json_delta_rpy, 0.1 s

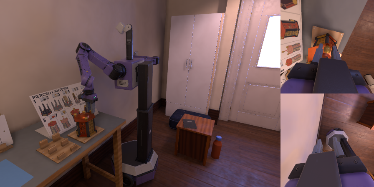R 269 -499 172, 0 0 -100, -96 -26 0, 36. L 101 547 146, 0 -1 -100, -99 13 0, 29. Base. Camera -535 1332 607, 32 -89 -33, -94 -34 1

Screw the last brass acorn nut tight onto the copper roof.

{"left": {"position": {"x": -0.1, "y": 0.0, "z": -0.3}, "rotation": {"roll": 0.0, "pitch": 0.0, "yaw": -11.3}, "grip": 0.00}}
